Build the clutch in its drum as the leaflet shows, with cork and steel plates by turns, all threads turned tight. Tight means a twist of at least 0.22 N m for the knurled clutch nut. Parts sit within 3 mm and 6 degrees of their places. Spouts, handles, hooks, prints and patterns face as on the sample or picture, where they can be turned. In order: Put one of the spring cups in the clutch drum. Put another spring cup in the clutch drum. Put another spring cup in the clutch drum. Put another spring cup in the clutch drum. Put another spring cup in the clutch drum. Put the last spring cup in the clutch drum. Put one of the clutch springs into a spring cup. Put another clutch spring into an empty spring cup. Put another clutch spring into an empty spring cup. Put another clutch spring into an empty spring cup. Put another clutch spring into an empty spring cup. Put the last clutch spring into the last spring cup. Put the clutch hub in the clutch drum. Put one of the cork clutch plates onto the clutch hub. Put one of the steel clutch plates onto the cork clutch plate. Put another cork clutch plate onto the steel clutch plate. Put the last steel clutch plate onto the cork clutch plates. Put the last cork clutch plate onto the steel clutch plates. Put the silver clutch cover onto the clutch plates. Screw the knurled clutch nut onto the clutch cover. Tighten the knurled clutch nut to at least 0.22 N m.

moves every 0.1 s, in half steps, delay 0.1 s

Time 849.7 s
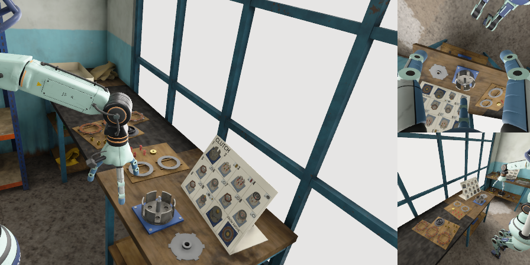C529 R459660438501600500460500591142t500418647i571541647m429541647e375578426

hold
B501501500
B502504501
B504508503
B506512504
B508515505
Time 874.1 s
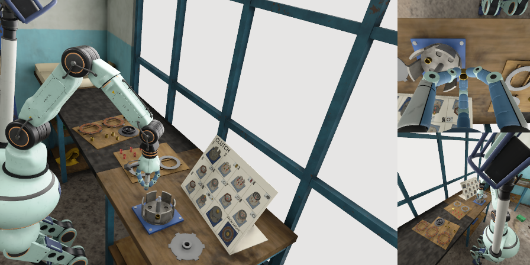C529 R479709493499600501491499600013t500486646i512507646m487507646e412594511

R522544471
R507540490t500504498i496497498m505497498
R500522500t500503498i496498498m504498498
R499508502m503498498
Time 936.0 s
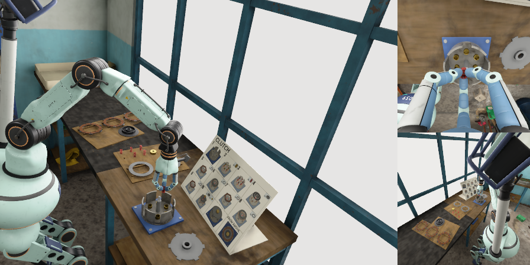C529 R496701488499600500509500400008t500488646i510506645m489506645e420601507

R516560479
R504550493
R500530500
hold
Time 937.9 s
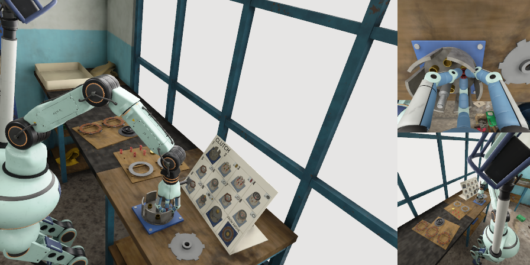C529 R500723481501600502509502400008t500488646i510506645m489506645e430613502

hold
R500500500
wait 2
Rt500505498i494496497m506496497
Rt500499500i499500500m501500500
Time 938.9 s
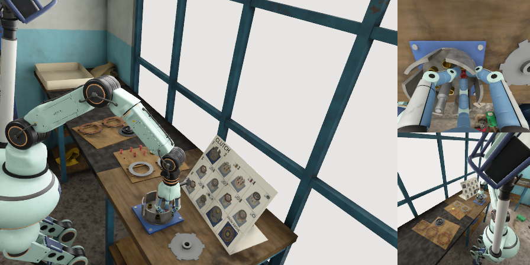C529 R500723481501600502509502400016t500484646i514507646m486508645e430613502

Rt500498500i502501500
Rt500498501i502501501m498501501
Ri502501501
Rt500498500i502501501
Rm499501500
Rt500499500
R500488500
R500468500
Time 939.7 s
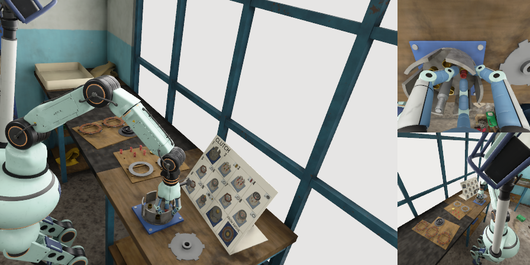C529 R500723481501600502509502400022t500481646i517509647m483509646e430613502

R499442502
R496418507
R486418526499496502500
R472436556497492501500
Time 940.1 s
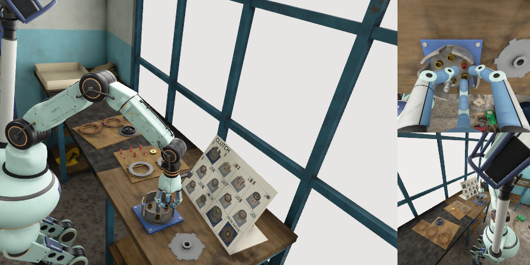C529 R500712482501600502509502400023t500480647i517509647m483510646e426608503

R462464579497490501500
R454486593499488502500
R451502594499486502500
R451508594499486502500
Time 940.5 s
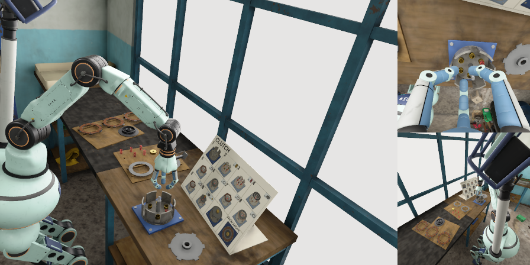C529 R491703500501600500518500402023t500480647i517509647m483510646e415596514

R451510594502486501500
R452510597502484501500
R452510597499484502500
R451508594499484502500
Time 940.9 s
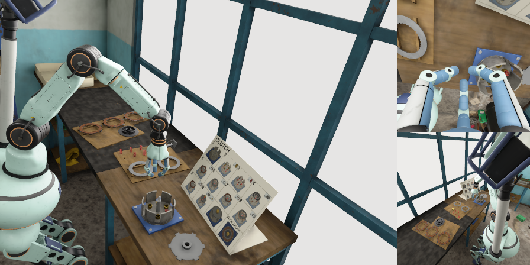C529 R482704519501600500528500404023t500480647i517509647m483510646e409593520

R451510594502484501500
R451508594502484501500
R451508594500484500500
R453508595500484500500
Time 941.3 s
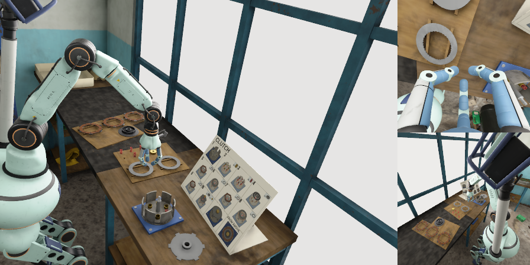C529 R470707542500600499541499409023t500480647i517509647m483510646e402590529

R453510595502484501500
R451510594502486501500
R452510592502488501500
R454510593502488501500
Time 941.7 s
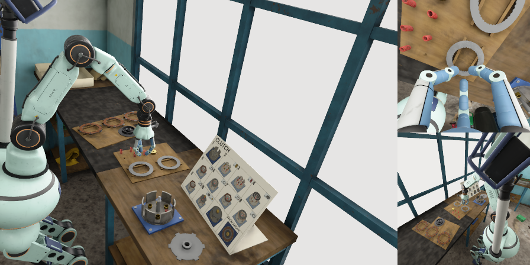C529 R459709564500600499551499414023t500480647i517509647m483510646e399590536

R457516588502488501500
R460526578502490501500
R472534556
R486538526
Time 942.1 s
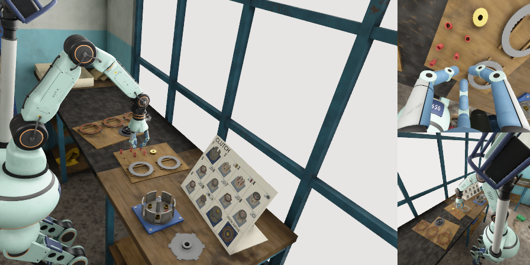C529 R451712580500600499557499418023t500480647i517509647m483510646e398592542

R497528505
R501514498
hold
hold
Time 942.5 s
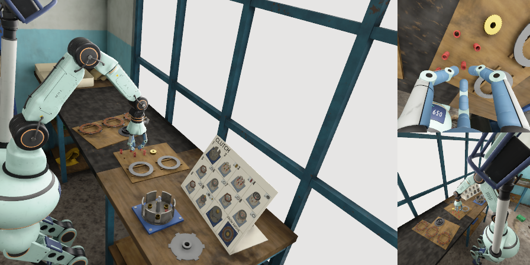C529 R449718584500600500557500418023t500480647i517509647m483510646e401595545

hold
hold
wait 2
R500520500
R499538502
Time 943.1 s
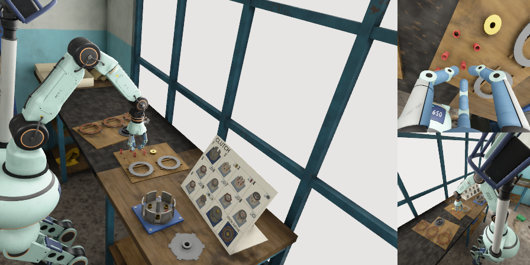C529 R449719584500600500557500418023t500480647i517509647m483510646e400595545

R499540502
R500532500
R498518499
hold
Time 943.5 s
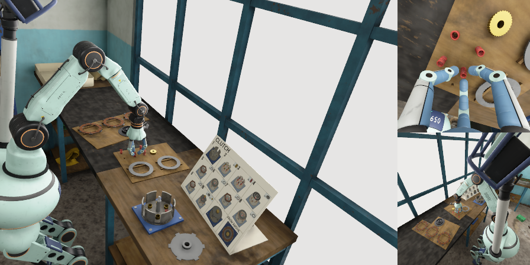C529 R449727584500600500557500418023t500480647i517509647m483510646e404598548

R500500500
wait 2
Rt500505500i495498500m504498500
hold
Rt500505500i495498500
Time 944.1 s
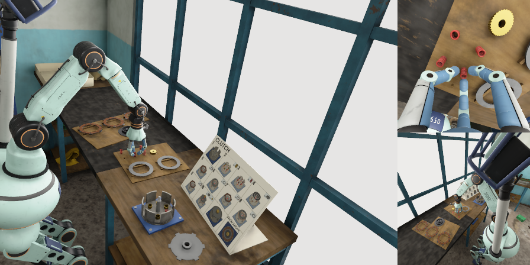C529 R449727584500600500557500418016t500484647i514508647m486508646e404598548

Rt500502500i499499500
Rt500504498i495497497m504497498
Rt500502500i499499500m502499501
Rt500504498i494497497m504497498
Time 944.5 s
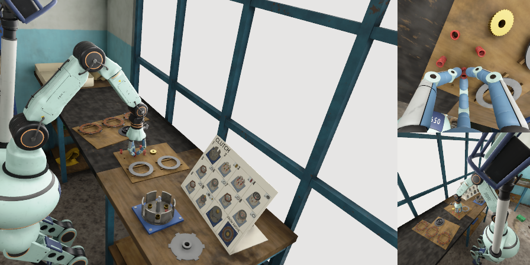C529 R449727584500600500557500418011t500487646i511506646m488507646e404598548

Rt500508496i489494494m510495494
Rt500510495i487492492m513493492
Ri489493494m511494494
Ri488493493m512493493
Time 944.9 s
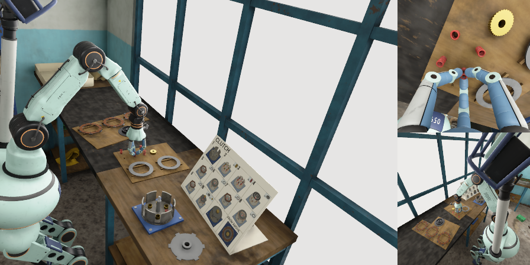C529 R449727584500600500557500418008t500489646i510505645m489507645e404598548

Ri487494493
Rm511493493
Ri488495494
R501488498t500507497i490497495m509494495
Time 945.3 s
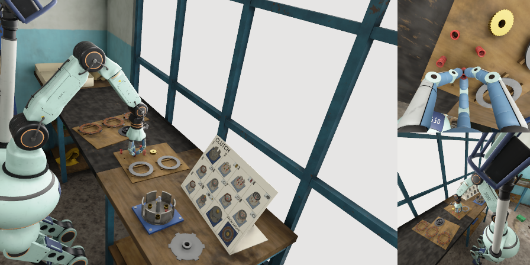C529 R449727584500600500557500418007t500489646i510505645m489507645e404598548

R503468495t500505497i492498496m507495496
R514458474500496500500
R531464442500492500500m507496496
R544472419500490500500
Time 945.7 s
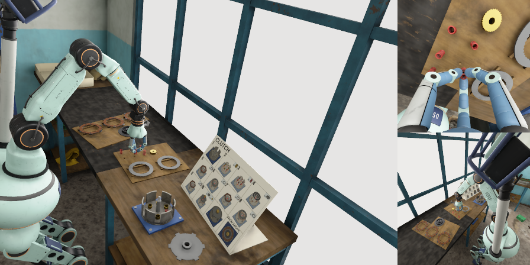C529 R452720580500600500559500419008t500488645i510505646m488506646e402596545

R548480410500488500500t500506497m509495495
R551484405500484500500t500507497i491496495m510494494
R551486405500484500500
R553486406498482499500i490496495
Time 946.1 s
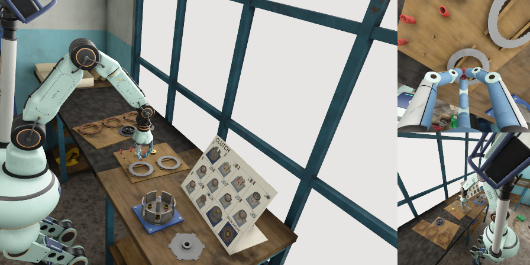C529 R462716559500600501567501426008t500489645i510505646m488507645e403593536

R553486406498482499500t500508497i489495494m511493494
R553488406497482501500t500509496i487495493m513492493
R553488406498482499500t500509495i487494492m513492492
R551488405500482500500i488495493m512493493
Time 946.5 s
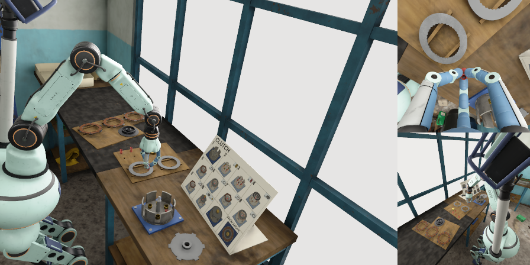C529 R475712536500600500578500437007t500489646i509505645m488507645e409594527

R551486405500482500500t500507496i489496494m511493494
R553486406498482499500
R553486406498482499500t500508496m512493493
R553488406498484499500i488495494m513492492
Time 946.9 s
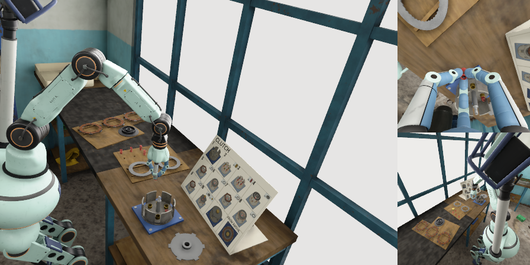C529 R487709515500600501586500448007t500489645i509505645m488506646e415597518

R553488406498484499500
R549496408500486500500
R545506417500490500500
R535520439498494499500m512493493
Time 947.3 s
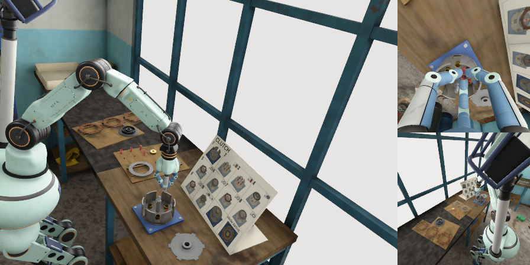C529 R497708495500600501590501457007t500489645i509505646m488506645e423604510

R517532473
R503530495t500507496i489496494
hold
hold
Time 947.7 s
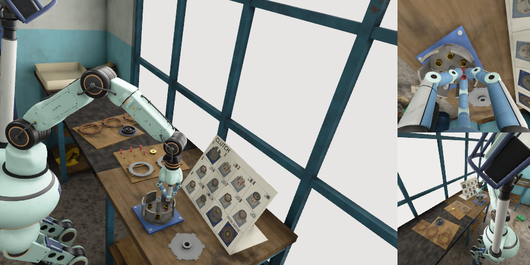C529 R500713491500600500591500458007t500489645i509505646m488506645e426607508

hold
Rt500508496i488495493m513493492
Rt499509496i487495493m514492492
hold
hold
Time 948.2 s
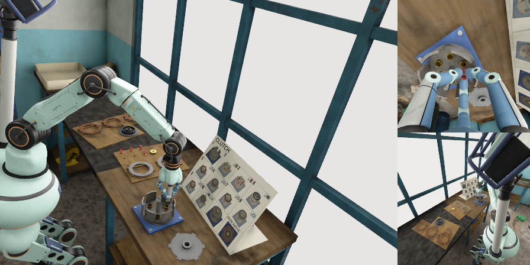C529 R499713491500600500591500458007t500489645i509505646m488506645e426607508

R499518502499500497500
R498536504498500495500t499508496i488496493m512493492
R498534504497500496500t499507496i489496494m512494493
R499524502
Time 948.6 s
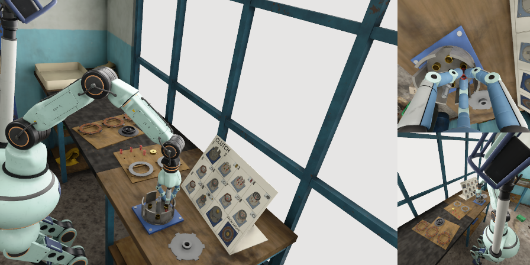C529 R499719492502600499591497458007t500489646i509505645m488506645e427608508

R502518501t499507497m512493493
R502514501t499508496m513493492
R500514500t499508496i488496493m514492492
R500514500t499508496
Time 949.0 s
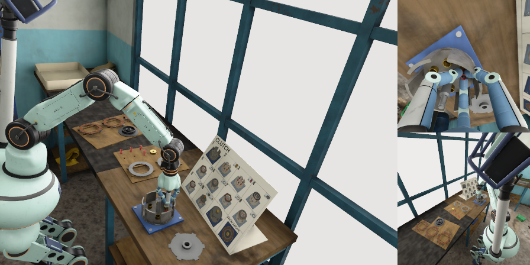C529 R499722492502600499591497458007t500489646i509505645m488506645e428610508

R500508500t499508496m513493492
R500502500t499508496
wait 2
Rt500504498i494498497m507496496
Rt500501500i499500500m501500500
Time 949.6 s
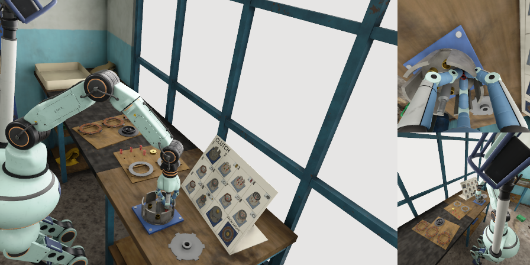C529 R499723492503600499591497458008t500489646i509506645m488507645e429610508

Rt500498500i502501500m498501500
Rt500496500i503502500m497502500
Rt500496500i503502500m497502500
Rt500497500
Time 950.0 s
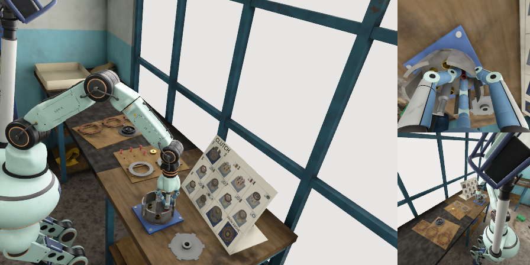C529 R499723492503600499591497458015t500485646i512507646m485508646e429610508

Rt500497500i504502500m499500500
Rt500497500i503502500m499500500
Ri503501501m499500501
Ri502501501m499501501
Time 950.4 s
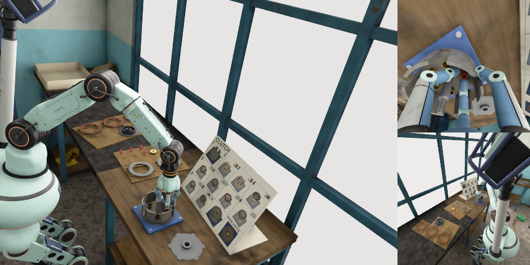C529 R499723492503600499591497458021t500481646i515509646m484509646e429610508

Rt500499501
hold
R500490500
R500470500
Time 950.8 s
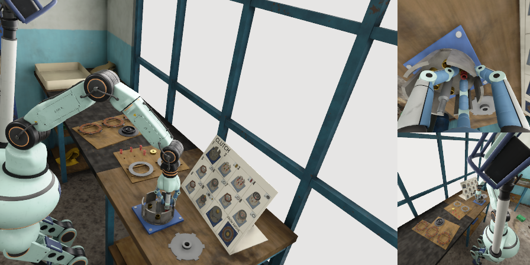C529 R499723492502600499591497458022t500480647i516510647m483510647e429610508

R500444500
R500422500
R496412512502500501500
R486416534501500503500
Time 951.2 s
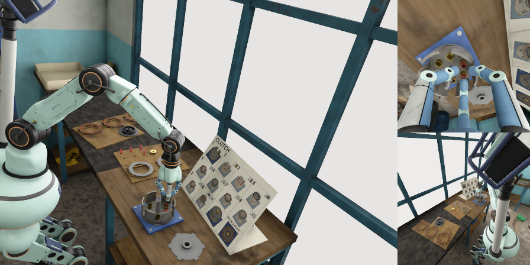C529 R499710492503600499591497458023t500480647i516510647m483510647e424605509

R477440560
R469472583
R464498592501500503500
R464510592
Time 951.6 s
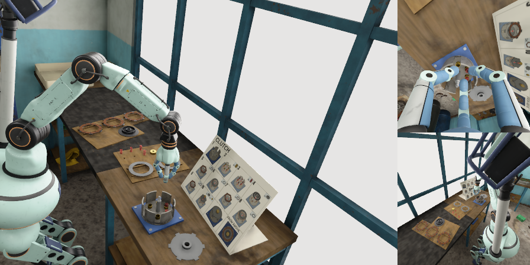C529 R493699509501600499591498458023t500480647i516510647m483510647e415597517

R463516594
R463518594502500501500
R463518594
R463518594
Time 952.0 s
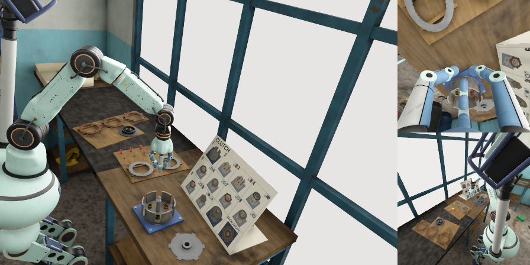C529 R486703527501600499591499458023t500480647i516510647m483510647e411595522

R463518594
R462518595502500501500
R462518595
R462518595
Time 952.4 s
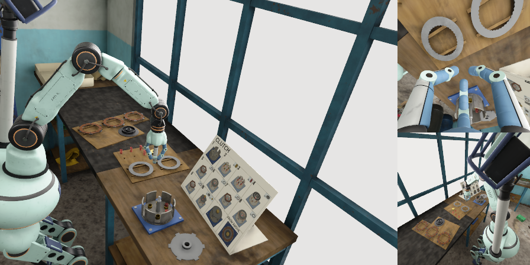C529 R476707551501600499591499458023t500480647i516510647m483510647e408594532

R463518594
R463518594
R463518594
R463518594
